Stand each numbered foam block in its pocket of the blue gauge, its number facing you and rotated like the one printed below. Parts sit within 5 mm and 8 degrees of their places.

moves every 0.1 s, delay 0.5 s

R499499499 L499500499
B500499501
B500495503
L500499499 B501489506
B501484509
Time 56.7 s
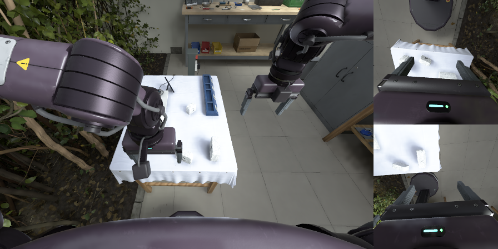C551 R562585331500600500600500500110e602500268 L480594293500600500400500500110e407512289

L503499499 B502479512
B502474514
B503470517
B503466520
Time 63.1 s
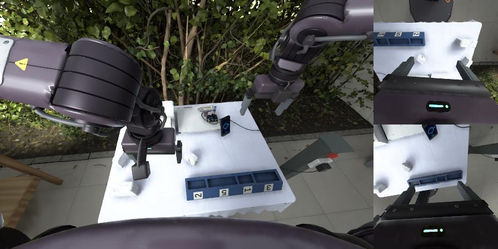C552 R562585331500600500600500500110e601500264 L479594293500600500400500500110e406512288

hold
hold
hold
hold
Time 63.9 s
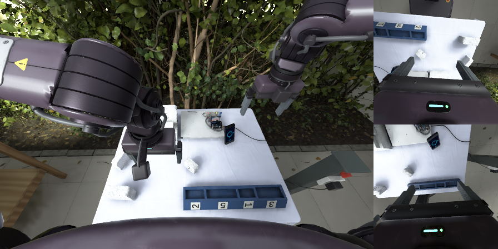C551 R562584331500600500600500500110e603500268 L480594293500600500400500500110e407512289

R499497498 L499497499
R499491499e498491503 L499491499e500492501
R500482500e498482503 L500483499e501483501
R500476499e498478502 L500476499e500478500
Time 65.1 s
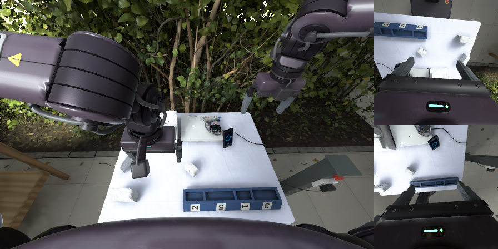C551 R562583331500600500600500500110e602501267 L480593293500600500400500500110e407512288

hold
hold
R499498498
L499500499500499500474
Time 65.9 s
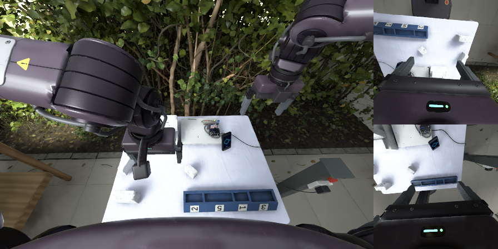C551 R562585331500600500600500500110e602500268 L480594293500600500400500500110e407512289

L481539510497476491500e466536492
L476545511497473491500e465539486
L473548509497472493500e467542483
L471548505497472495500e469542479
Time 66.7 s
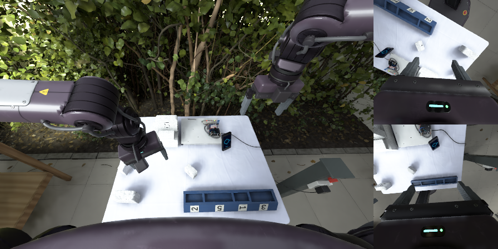C551 R562585331500600500600500500110e602500267 L470616299517598498411515457084e391526284

L464543488497475505500
L463541485497477506500e491520479
L463539482497478507500e493518481
L467535481498480508500e495514487
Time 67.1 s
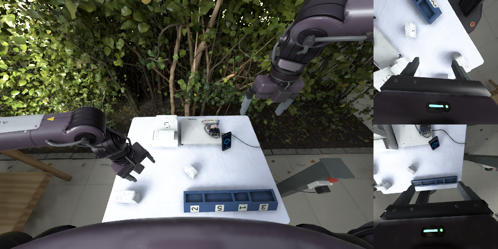C551 R562585331500600500600500500110e603500268 L456637300520598501438514423084e379542274

L473529482498484507500e497511491
L480524486498489505500
L486518489499492504500
L492513492500495503500
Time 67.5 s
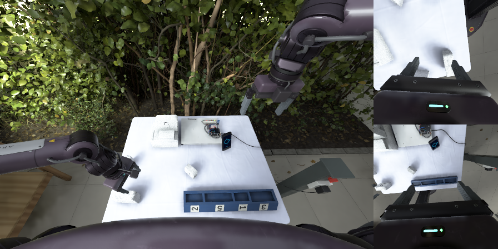C551 R562584331500600500600500500110e602500268 L440656295512599502470506405084e374551264

L496509495500497502500
L499505497
hold
hold
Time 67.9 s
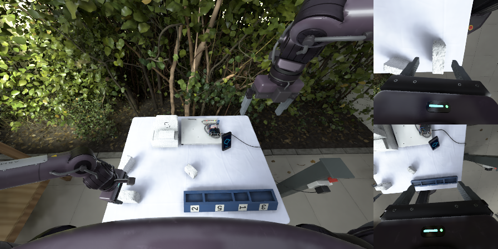C551 R562585331500600500600500500110e603500268 L429669288503600500491501400084e373557259

L501499500
hold
hold
L501499499
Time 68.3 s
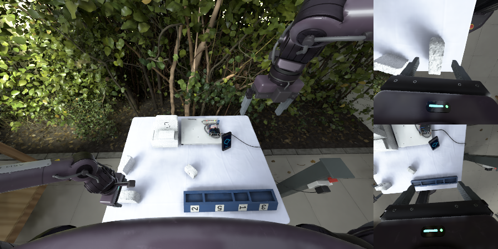C551 R562585331500600500600500500110e602500268 L427673286500600500495500400084e373558259

hold
L501499499
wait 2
L499505499
L498511499
L497518499
L497522498499500500470
L497522498
L497520499
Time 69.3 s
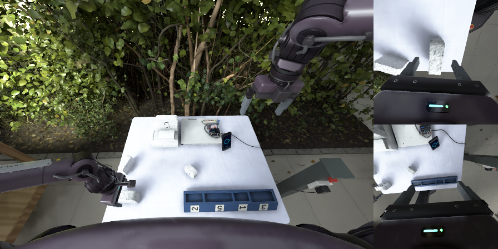C551 R562585331500600500600500500110e602500268 L427673287500600500495500400084e373558260

L498515499
L498509499501500500460
L499504500501500500470
L500501499
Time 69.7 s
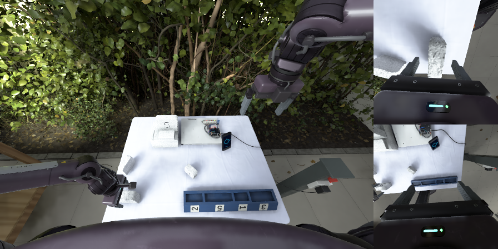C551 R562585331500600500600500500110e602500268 L426680286500600500495500400084e374561263

hold
hold
R500502498500497502474 L501496499500500500492
R500504496501493504500 L501492499
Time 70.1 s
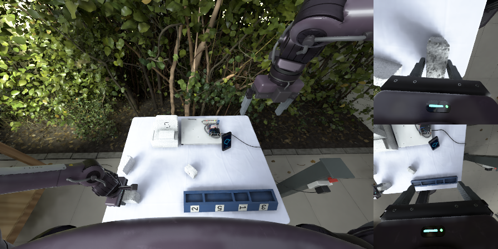C551 R562585331500600500600500500110e603500268 L425687286500600500495500400047e376564265

R500508492503488507500 L502486499e496497492
R500511489504482509500 L504481500500499500500e496497491
R500515486506478512500 L511480500499497498500
R499517486508475514500 L520482502498494496500
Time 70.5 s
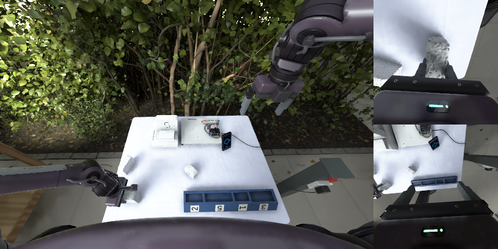C551 R562585331500600500600500501110e603500268 L425688286500600500495500400039e376564265

R500518485510473514500 L528487504496490493500
R500517485511473513500 L534492505495487490500
R499516486513474513500 L538494504493486489500
R498516485514475512500 L541494503492485488500
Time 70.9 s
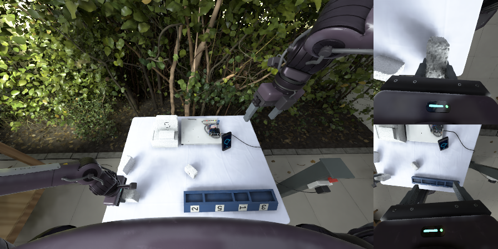C551 R562589328488599503597511523084e610505264 L426681287501600500496500400039e374563262

R498516485515477511500 L543494502490484487500
R497515486516478511500 L544493502489484486500
R497515485518478511500e501586479 L548490502487483485500e510508515
R498515484519478511500e493564473 L551488501485482485500e512509516
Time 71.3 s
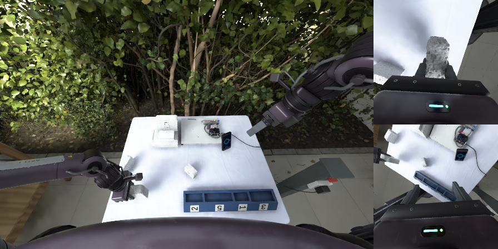C551 R561597322465593509576522561084e623520252 L439676289513599494512493401039e375563265

R500516483520480510500e491539467 L554484501483482484500
R499514485521481510500e492521467 L554482499481482484500
R499513485522482509500e492513469 L553479499479483484500
R499513487522484509500e491512473 L552476500477484484500
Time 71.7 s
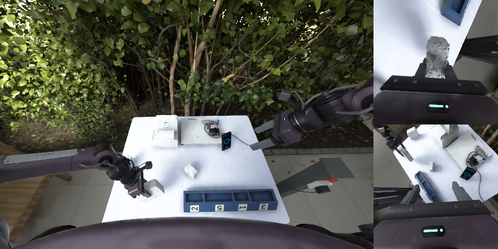C551 R560604317445582514545515588084e631551242 L458673290535593485532473409039e379566271

R499512488522486508500 L550475501476485484500
R499512488522487508500 L547474501476486484500
R499511487522488508500 L544471501475487485500
R499510487521489507500 L542469502474488485500
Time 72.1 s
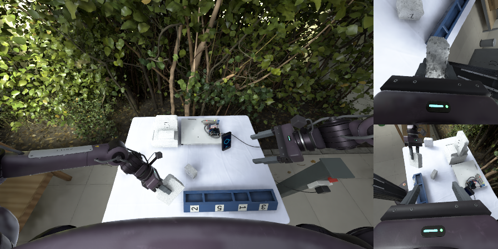C551 R560611310428567518516490598084e627573227 L482666290560576474544441432039e384572277

R499510488521491507500e492508489 L539469504474489485500
R499510489522492507500 L536469506474491485500
R497509490521493506500 L533468507474492485500
R496509491520494505500 L531468508475493485500
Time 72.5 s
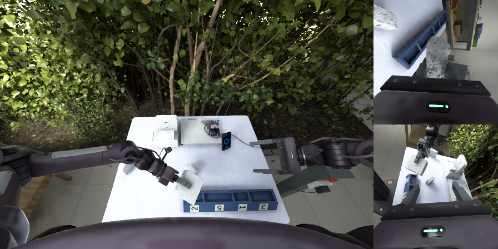C551 R559616305416550521498459591084e622579216 L504655291582547467538413469039e390580280

R495508492518495505500 L526472508478495486500
R495506494514496504500 L522476507481496488500
R494504496510498503500 L518481506486497492500
R494502498507499502500 L514486505491498495500
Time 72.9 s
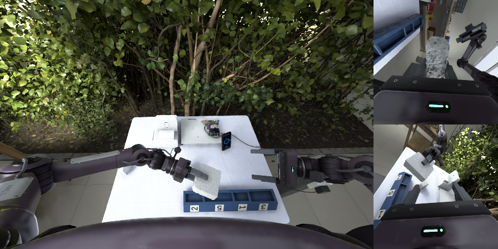C551 R559621301409534523493431572084e619582210 L521641294594514467519403512039e397591279

R495501499504499501500 L510491503495499497500
R497499500 L507496500
R498499499 L503498500
hold
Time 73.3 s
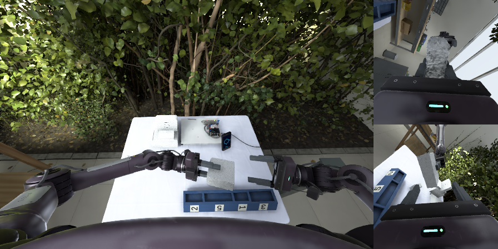C551 R558625298405522523494416553084e618582209 L533630297596486474499410543039e405602276

hold
hold
hold
hold
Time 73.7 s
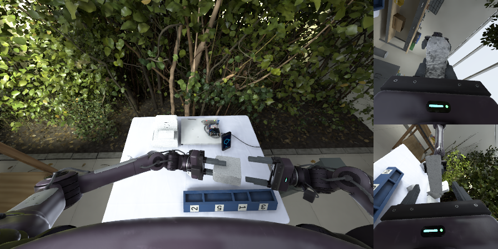C551 R556625298405519524495413549084e618582209 L537627299595481476495413549039e409606275

R498499499 L498500498
R498498498 L497500498
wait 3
R493501500
R486502502
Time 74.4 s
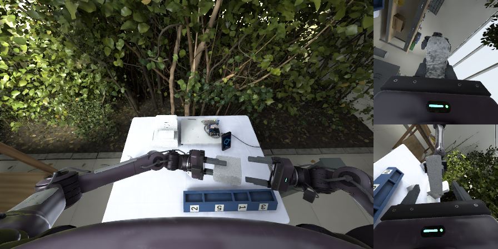C551 R556625298405519524495413549084e618583209 L537627299595482476495413549039e409606275

R479503503
R475503502500500500470
R475502501
R477502501
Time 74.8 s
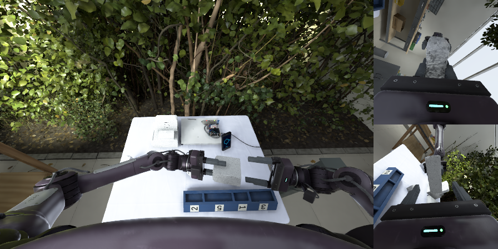C551 R556625298405519524495413549084e618583209 L537627298595482476495413549039e409606275

R483501500
R489500500
R495500500500500500460
R498500499500500500473
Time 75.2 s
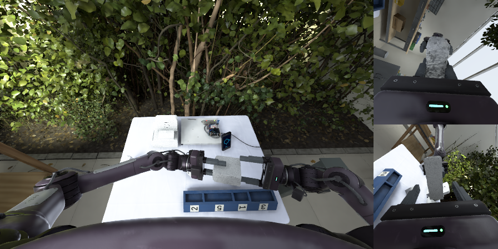C551 R548626299405519523495413549084e617586210 L537627298595482476495413549039e409606275

hold
hold
hold
L499499498500500500519
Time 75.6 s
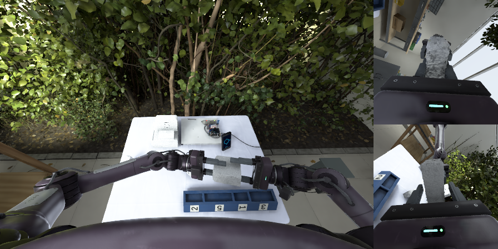C551 R540627300405519524495413549059e615589211 L537627298595482476495413549039e409606275

R499499499500500500494
hold
L499500499
hold
hold
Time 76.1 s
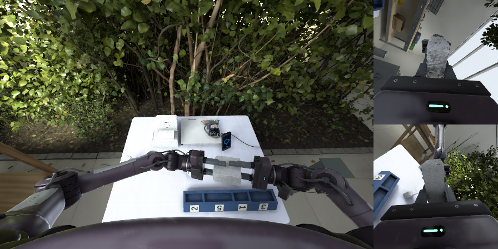C551 R540627300405519524495413549037e615589211 L537627298595481477495413549037e409606275

L498499499500500500521
R500499498 L493500500
R502499498 L485503503
R506503497498500499500 L475509506499501502500
R510510496495500496500 L472516507497502506500
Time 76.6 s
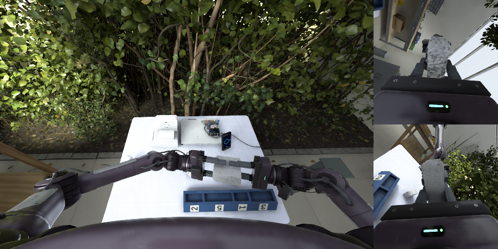C551 R540627300405519524495413549037e615589211 L537627298595481477495413549056e409606275

R513523495487502490500 L486527504493504515500
R514535494479503484500 L504536500490506524500
R517540492477504480500 L511540498489506528500
R520539492478505479500 L510540497490504530500
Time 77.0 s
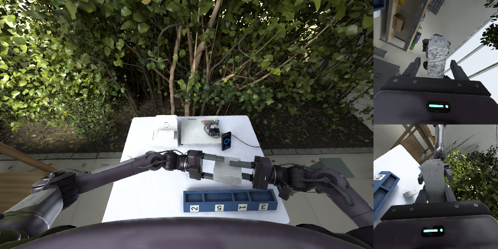C551 R541627300405519524495413549037e615589211 L534628299595481477495413549077e407605274

R523536490479507478500 L504538498491503532500
R527533489480508477500 L498536500493502532500
R531530488482510476500 L491535504496500532500
R535526490484511475500 L486533507498498532500e518485523
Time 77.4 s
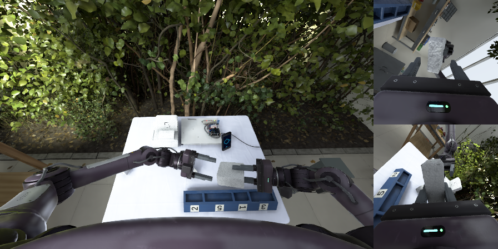C551 R547637298409536520485426565037e618586213 L529639301596500472517420557077e406601278

R539522490486511475500 L481528511500497532500
R543518491489511475500 L476524515501496532500
R544514491491512475500 L472520519504494531500
R544511493493512476500 L470515521506494529500
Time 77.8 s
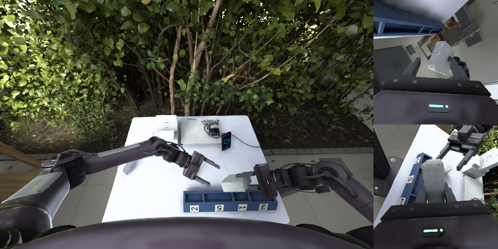C551 R557654294428568511474458587037e622581217 L531656301585538465552445566077e413597287

R539510494495510479500 L472511521506495525500
R532510496498509482500 L476508519506496520500
R523510497499507486500 L482507515506496515500
R515509498500504491500 L487506510504497511500
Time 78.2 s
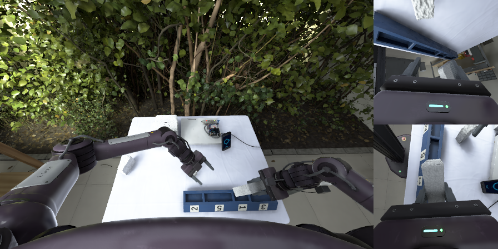C551 R574664290459591504480487597037e625576221 L523670306559574467568476569077e420591296

R508507499500502495500 L492504505502499506500
R502505498 L496503501501500502500
R499502498
hold
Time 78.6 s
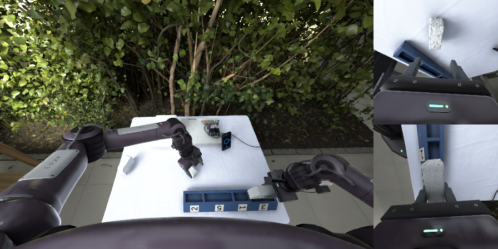C551 R591669288491600501494499600037e627572225 L511675315529593478567496574077e427585301

hold
hold
hold
R500502499 L502506496500501500500
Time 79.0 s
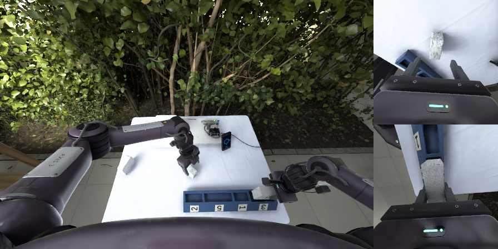C551 R596673288500600500498500600037e627572227 L507678318520597483566500576077e430584303

R500505498 L504514493500503500500
R500509498 L505522491
R500511499500500499500 L505527492501502500470
R499511499 L505529493
R499510499 L504526495
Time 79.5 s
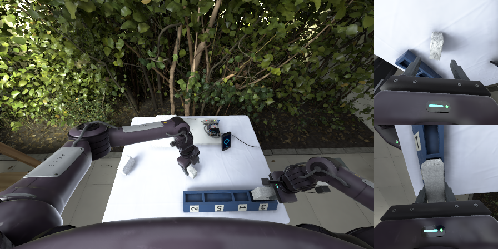C551 R596673288500600500498500600037e627572227 L508678318520597483566500575077e431584303

R499507499 L503519495
R499504499500500500519 L501511497500500500460
L500505498
L500502499
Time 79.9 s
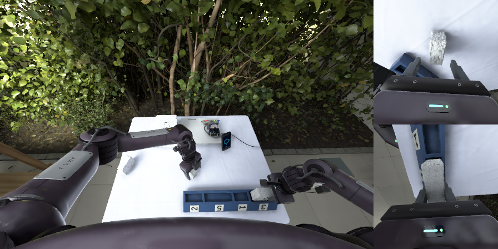C551 R596678288500600500498500600037e626575227 L510688315519597482569500573077e435588301

hold
hold
L499500499500500499492
hold
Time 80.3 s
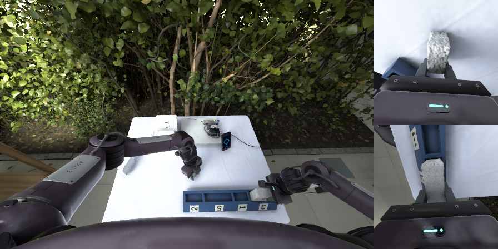C551 R596681288500600500498500600037e625578227 L512696314519597482569500573033e440592299

hold
hold
R499493499501500500521 L499496499
R499484499 L499490499
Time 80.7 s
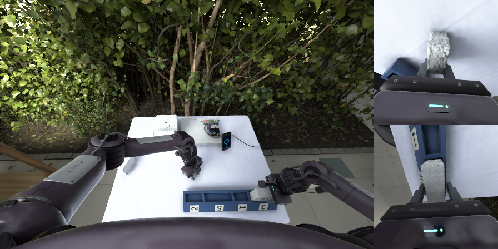C551 R596681288500600500498500600056e625578227 L512696314519597482569500573032e440592299

R495472498500501502500 L500479499500502499500
R489465498500502504500 L503472497501508497500
R480472498500505507500 L508474495502517493500e496485509
R473483498500508510500 L512480494504526490500
R471491499500509511500 L514486494505530488500
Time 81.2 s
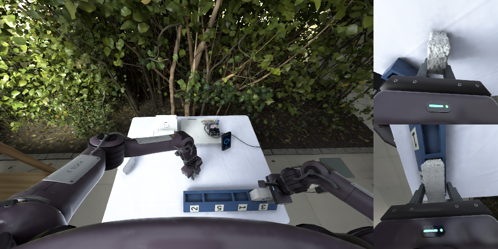C551 R596680288500600500498500600056e625577227 L512696314519597482569500573032e439592299

R472494499500509512500 L513489494505530487500
R473495500501508512500 L511490493505529487500
R473494499500508512500 L510490494506529487500
R475493500500509512500 L510490493506529487500
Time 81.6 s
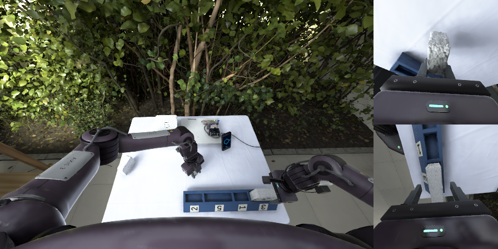C551 R591668288494600501502499600077e628570226 L514686313522596481577495563032e436587302

R476492501500509511500 L509490493507529487500
R477492500500508511500 L508490493507529487500
R478491501500508512500 L507490493507529487500
R479490501499508511500 L507491492507529486500
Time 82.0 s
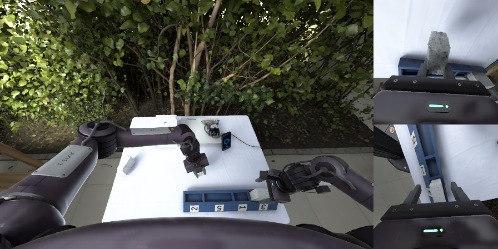C551 R579665288477597503515500599077e625575222 L520680311530593477594475522032e436583304

R480489501499508511500 L506490492507529486500
R481489501499507511500 L504490492508528486500
R482488501499507511500 L504490492508528485500
R483487502499508511500 L504490492507528485500e508486504
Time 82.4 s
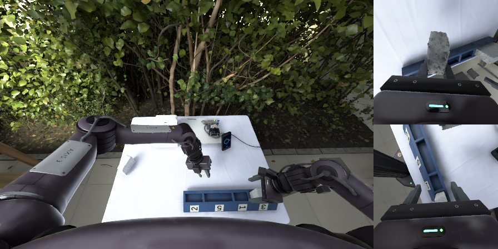C551 R569662288461592507528504596077e622579217 L524676308536589471587457477032e437579306

R485487501499508511500 L503490493507528485500
R486487502499507511500 L502490492508528485500
R486487502499507511500 L501490491508528485500
R487487502499507511500 L500489492507527485500
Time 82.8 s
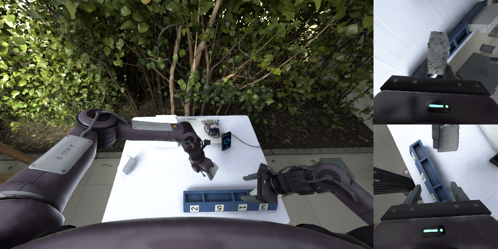C551 R560657289447584511538512592077e619583213 L527672305540584464558446438032e438575308

R487487502498506511500 L499490493506526485500
R488490502499505509500 L499491493506523486500
R490492502499504507500 L499492494505519488500
R492495501499504506500 L500493494503514491500
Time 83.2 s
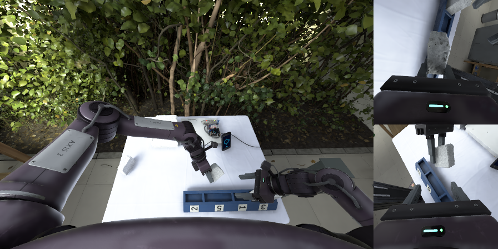C551 R554652290435574517546520587077e615586208 L529669302541579455513446417032e441569309

R494497501500503504500 L500494496502510494500
R495499500500501502500 L500495496502506496500
R496500500500500501500 L500496497501503498500
L499498499500501499500
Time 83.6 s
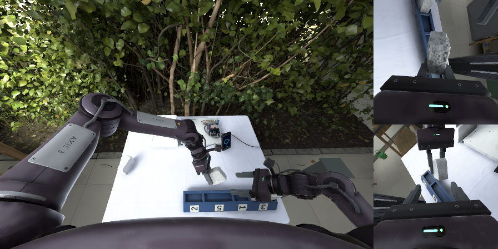C551 R548647292426564522550529582077e612589205 L529665299540575447468457415032e444564310

L499499499
hold
hold
R494502502
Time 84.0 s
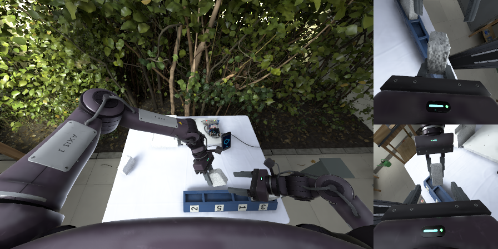C551 R546646293423559524551533579077e610591204 L529662297538573444451465420032e446562311

R488505505499501501500
R483507507
R480509508500500500470
R479510508
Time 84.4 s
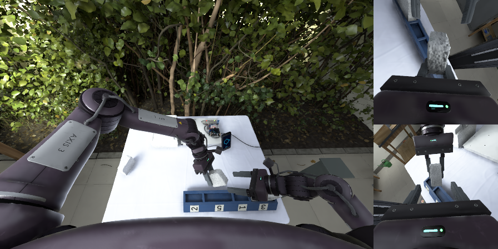C551 R545646293423559524551534579077e610591204 L529662297538573443449465421032e446561311

R481510506
R486507504500500500500
R491504502500500500462
hold
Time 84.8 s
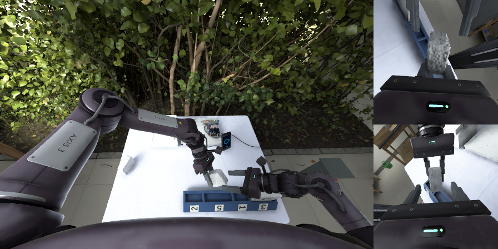C551 R540649296423558524551535579077e609594207 L529662297538573443450465421032e446561311

hold
hold
L499499499501500500518
R499499499500500500493
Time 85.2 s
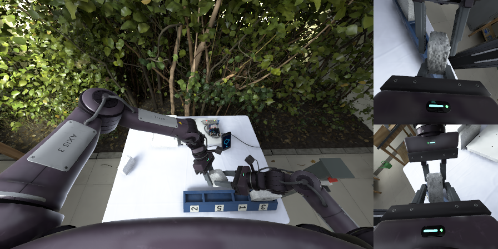C551 R533653299422558524551535579041e607599211 L529662297538573443450465421032e446561311

R499499499500500500504
hold
hold
hold
L499499500500500500528
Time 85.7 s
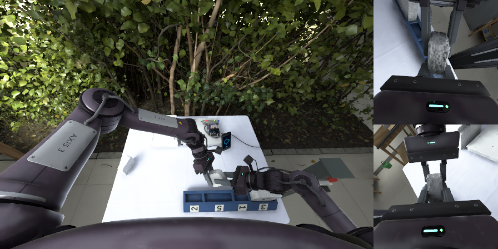C551 R533653299423558524551535579031e607600212 L529662297538573444450465421031e446561311

L497495502
R501498498 L494489506
R503497498 L489480514
R504498499499501499500 L484474520
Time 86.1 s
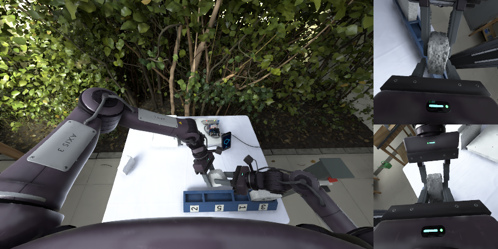C551 R533653299422558524551535579030e607600212 L529662297538573444450466421049e446561311

R507502503497506498500 L478472531501498499500
R511508508495512496500 L474474539501496498500
R515514514493519494500 L473481543501494498500
R518518518491525493500 L473489544502492497500
